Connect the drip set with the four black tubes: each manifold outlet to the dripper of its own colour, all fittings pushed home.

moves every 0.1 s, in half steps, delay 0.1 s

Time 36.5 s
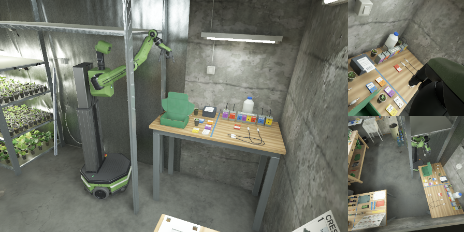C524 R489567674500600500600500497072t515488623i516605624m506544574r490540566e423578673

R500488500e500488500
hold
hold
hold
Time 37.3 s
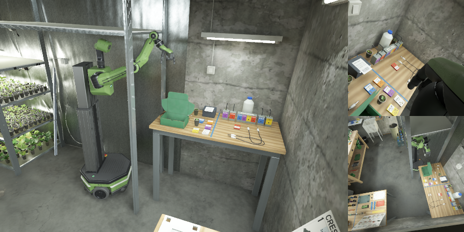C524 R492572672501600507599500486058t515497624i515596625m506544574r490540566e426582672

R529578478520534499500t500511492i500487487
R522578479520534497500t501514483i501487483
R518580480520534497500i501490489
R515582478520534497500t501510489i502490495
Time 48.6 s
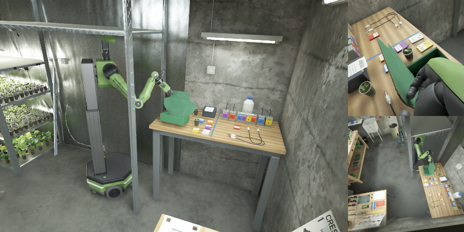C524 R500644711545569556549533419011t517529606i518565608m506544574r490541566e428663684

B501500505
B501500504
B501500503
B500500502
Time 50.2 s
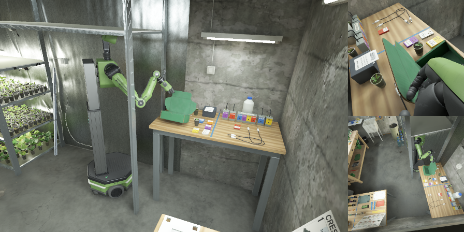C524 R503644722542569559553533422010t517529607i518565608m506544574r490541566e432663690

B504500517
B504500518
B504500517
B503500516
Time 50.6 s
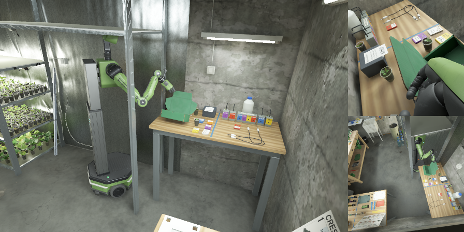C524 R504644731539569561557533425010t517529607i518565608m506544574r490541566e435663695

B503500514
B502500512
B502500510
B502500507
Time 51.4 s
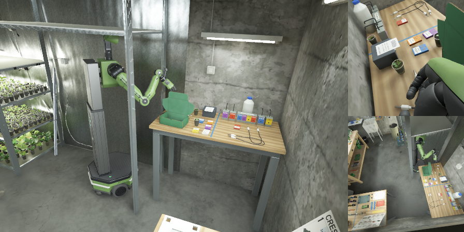C524 R505644741535570563561533428010t517529606i518565608m506544574r490541566e438663701

R501500504 B508500538
B507500533
hold
hold
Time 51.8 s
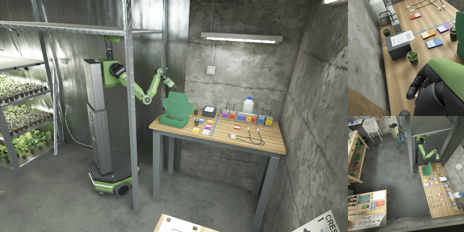C524 R505644756530570566568533434010t517529607i518565608m506544574r490541566e442663711

hold
hold
hold
hold
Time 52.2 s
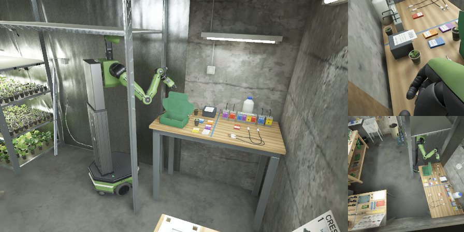C524 R504644756529569566568533435010t517529607i518565608m506544574r490541566e442663711

hold
hold
R523486493507506489500
R549474488513510478500
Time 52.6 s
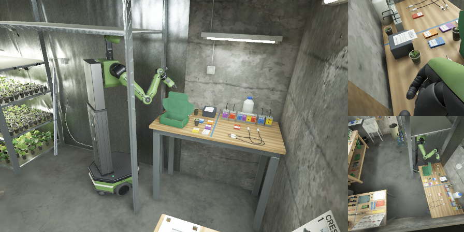C524 R505644756529569566568533434010t517529607i518565608m506544574r490541566e442663711

R558468483517512472500
R556464481518512469500
R552460479518510469500
R548456480518508469500
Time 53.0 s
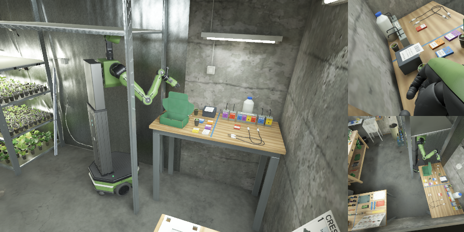C524 R516637754546556569568528432011t517529607i518565608m506544574r490541566e444662704

R544454482518506469500
R542454481520504469500
R538450481520502469500
R534448480520500469500
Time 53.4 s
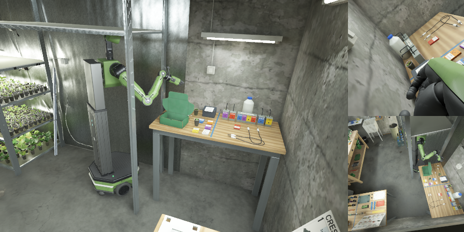C524 R526627750559535573570522433011t517529607i518565608m506544574r490541566e445661696

R528446482519498471500
R522446483519496471500
R518444486521494471500
R514446484521490471500
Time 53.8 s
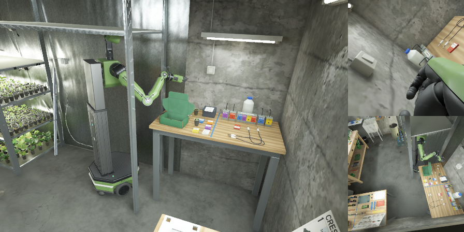C524 R532615747563511577575516436011t517529607i518565608m506544574r490541566e447658687

R508446487519488471500
R502444488517486472500
R497444490517484474500
R491446491517482474500
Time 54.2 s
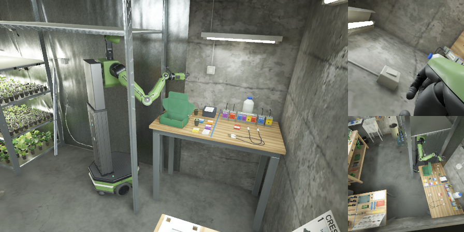C524 R534603744557488581582507444011t517529607i518565608m506544574r490541566e447655678

R485450496515478476500
R480452499513476476500
R472458506513476478500
R465464512511474478500
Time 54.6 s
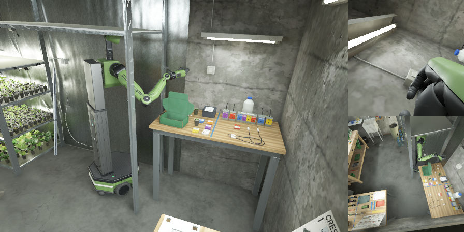C524 R531592743541470586590497457011t517529607i518565608m506544574r490541566e448651670

R456470520509472479500
R450474520507472479500
R442476523507472479500
R441480524507472479500
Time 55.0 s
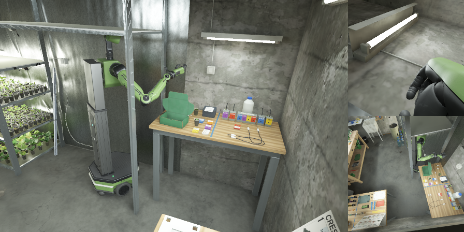C524 R521585747518460590596486474011t517529607i518565608m506544574r490541566e447649666

R438482522510472481500
R436484518510472481500
R433486515507470479500
R431488511507470479500
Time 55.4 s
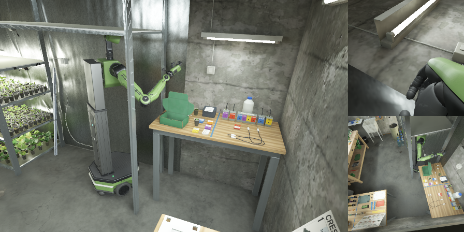C524 R508581751494453588596473492011t517529607i518565608m506544574r490541566e446651666

R430490507508472481500
R430492505508472481500
R430494501507470479500
R429498497507470479500
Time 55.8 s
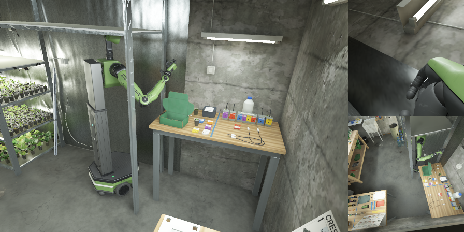C524 R492579753470451582591460509011t517529607i518565608m506544574r490541566e444652666

R431500493508470481500
R430500491510470481500
R430502487510470481500
R430506485508472481500
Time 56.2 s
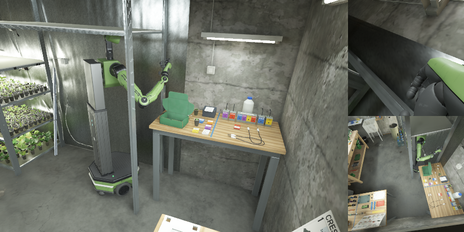C524 R477579751447452570581446525011t517529607i518565608m506544574r490541566e443653665

R431508481507472479500
R432510476507470479500
R434512474508470481500
R436514472508470481500
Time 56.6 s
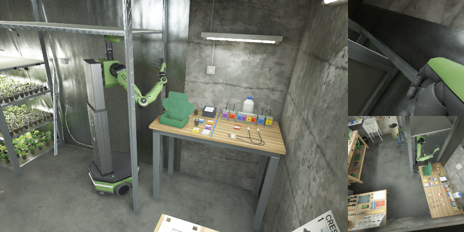C524 R462580747428458555566434536011t517529607i518565608m506544574r490541566e441655665

R438516470508470481500
R439518465507470479500
R441522463509472479500
R443524461509472479500
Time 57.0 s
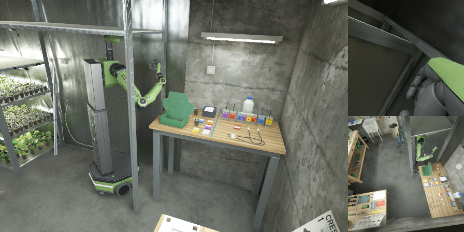C524 R448584740413466536548424544011t517529607i518565608m506544574r490541566e439656664

R446526458508470481500
R450526456508470481500
R452528456508470481500
R454532453507472479500
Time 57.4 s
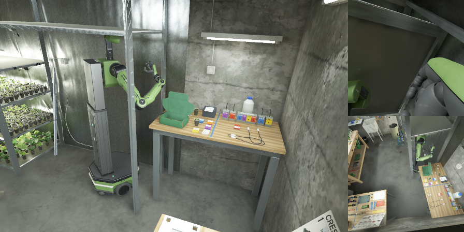C524 R436590731404478515527416547011t517529607i518565608m506544574r490541566e437657664

R458534453507472479500
R461534450509472479500
R465536450509470479500
R467538450509472479500
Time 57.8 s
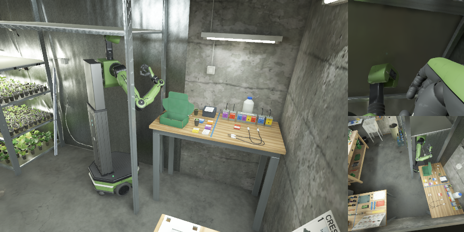C524 R427597720400492494505411546011t517529607i518565608m506544574r490541566e436658663

R472540451507472479500
R475542449507472479500
R480542450509472479500
R484540456510474481500
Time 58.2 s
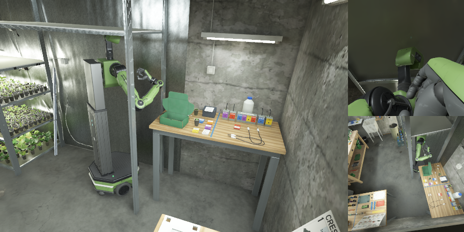C524 R421606709404507475483410539011t517529607i518565608m506544574r490541566e434659663

R493524473504484487500
R497508490
hold
hold
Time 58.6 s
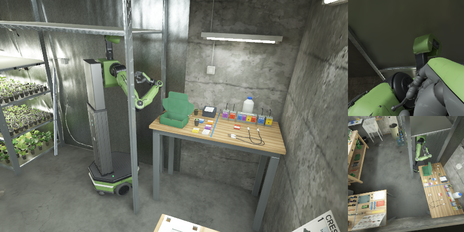C524 R419612702408517464470410533011t517529607i518565608m506544574r490541566e433660662

R502510512506502513500
R503520522510504529500
R502526528511506537500
R499524526509506535500
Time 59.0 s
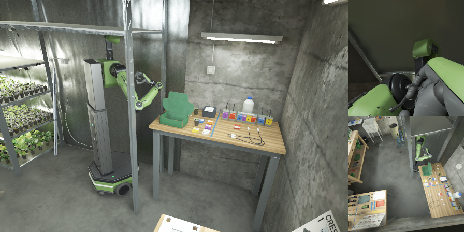C524 R419614704407509465479407530011t517529607i518565608m506544574r490541566e429665666

R501524524509508535500
R501524524509508535500
R499524526509506537500
R499526526509506537500
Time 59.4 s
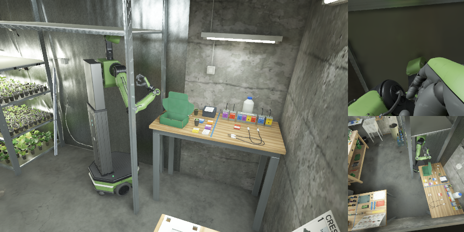C524 R420618710405487470505403524011t517529607i518565608m506544574r490541566e416674674

R497526525507506535500
R497526523507508535500
R497526523507508535500
R497524523506506533500
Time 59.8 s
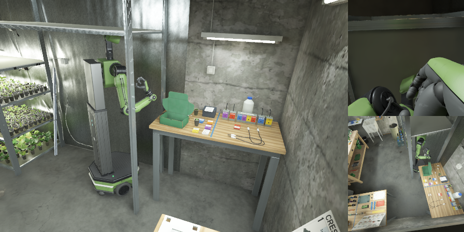C524 R420623715411464473532407518011t517529607i518565608m506544574r490541566e400680682

R498516514505504522500
R499506506
hold
hold
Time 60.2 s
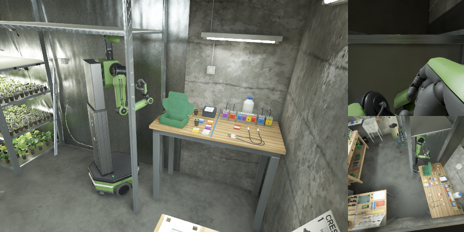C524 R419625718417451474547413514011t517529607i518565608m506544574r490541566e390682688

hold
hold
R498510500e500510500
R500526500e500526500
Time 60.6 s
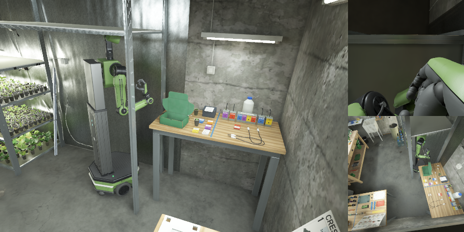C524 R419625718417451474547413514011t517529607i518565608m506544574r490541566e391682688

R502542500e500540500
R500550500e500544500
R500554500e498546500
R498550500e498546500
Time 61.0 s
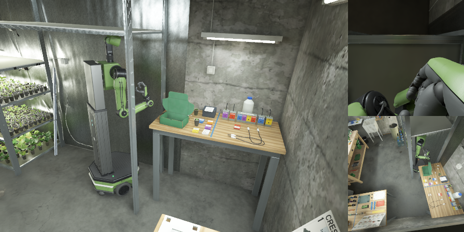C524 R420633718417451474547413514011t517529607i518565608m506544574r490541566e390689688

R500540502e500546500
R500526502e502540500
hold
hold
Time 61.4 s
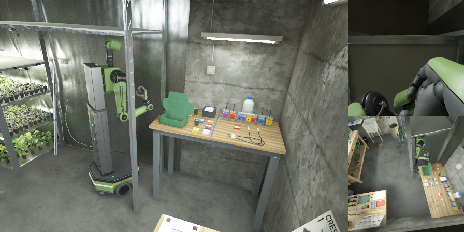C524 R420642718417451474547413514011t517529607i518565608m506544574r490541566e391698688

hold
hold
hold
B498500502
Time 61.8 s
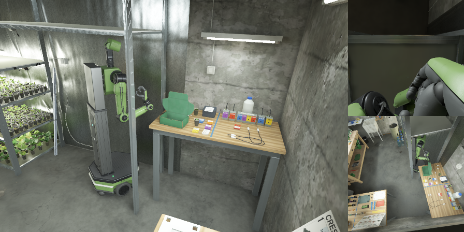C524 R419642718417451474547413514011t517529607i518565608m506544574r490541566e391699688

B489500511
B475499524
B460499537
B449498546
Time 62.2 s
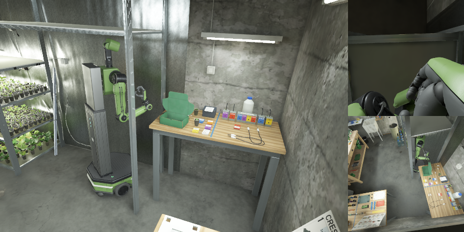C524 R415642719418451470546413517011t517529607i518565608m506544574r490541566e389699687

B441498554
B437497559
B437497560
B443497556
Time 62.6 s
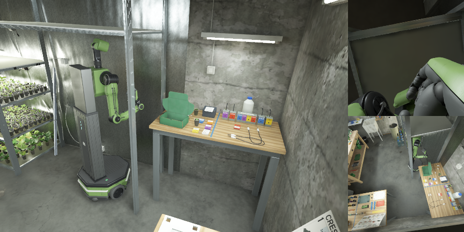C524 R396642713424451457543413523011t517529607i518565608m506544574r490541566e376699678

B452498547
B463499536
B477499523
hold
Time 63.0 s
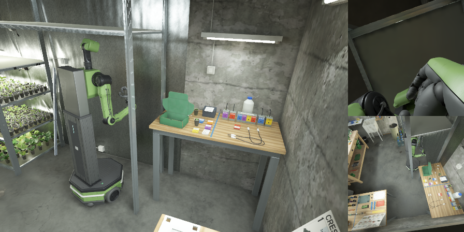C524 R382642706430451448539413528011t517529607i518565608m506544574r490541566e366699669

hold
hold
hold
hold
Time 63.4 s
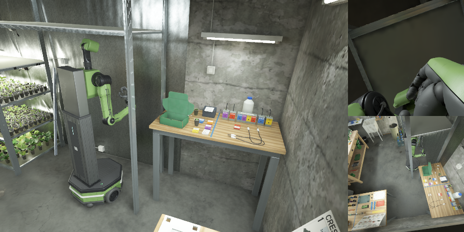C524 R382642707430451447539413529011t517529607i518565608m506544574r490541566e365699668

hold
R500500500
hold
hold
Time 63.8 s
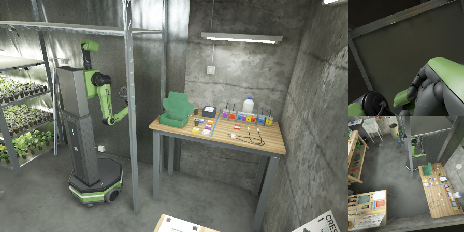C524 R382642707430451447539413529011t517529607i518565608m506544574r490541566e365699668

R511482521489506507500
R524466543477514513500
R531460555474518515500
R531464556472520516500
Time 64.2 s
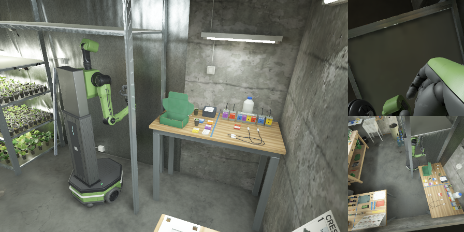C524 R385637713430443457546418535011t517529607i518565608m506544574r490541566e367699668

R529466557472520516500
R529470557471520514500
R531474556471520514500
R534478558470520514500
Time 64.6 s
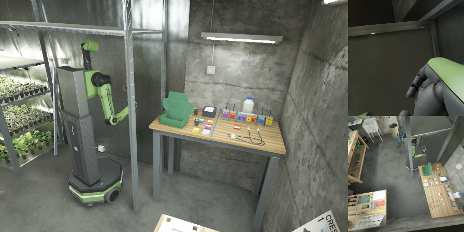C524 R392630725432429479559431542011t517529607i518565608m506544574r490541566e371698668

R533482556471520512500
R531484556471520510500
R531490556471520510500
R533492554469520510500
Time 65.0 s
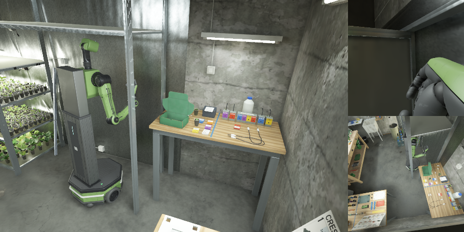C524 R399626738437422504570445545011t517529607i518565608m506544574r490541566e375697668

R535496554469522510500
R533500552471522508500
R533504550470522506500
R534506548469520506500
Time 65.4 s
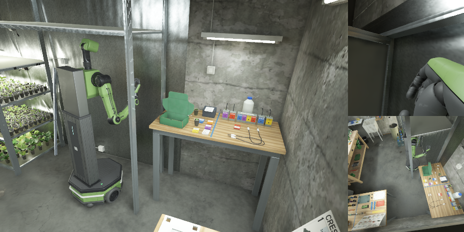C524 R406626750444422529580459544011t517529607i518565608m506544574r490541566e378697668

R536508546469520506500
R536512544469520506500
R536514542470522506500
R535518540470522504500
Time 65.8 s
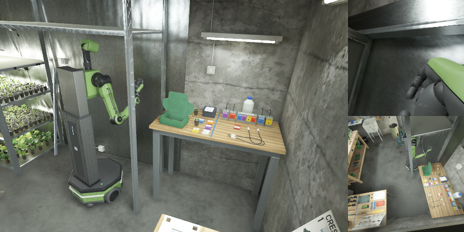C524 R414628760453429553587472540011t517529607i518565608m506544574r490541566e382696667

R535520536468520504500
R534524532468520504500
R536524530468520502500
R536526528468520502500
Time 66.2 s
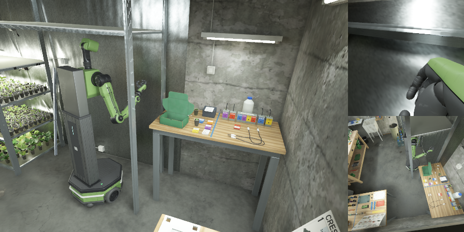C524 R422633768464442573593482531011t517529607i518565608m506544574r490541566e385694667

R535528524468518502500
R535530520468518502500
R536532516468518502500
R534532514468518502500
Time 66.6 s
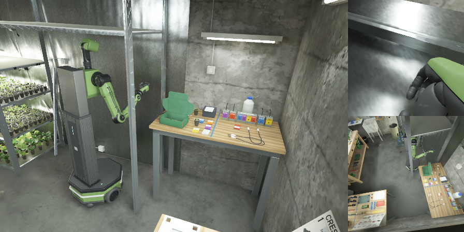C524 R430640773476461589597489522011t517529607i518565608m506544574r490541566e388693666

R534532510468518502500
R533534506468518502500
R533536502466518502500
R532536498466518500500
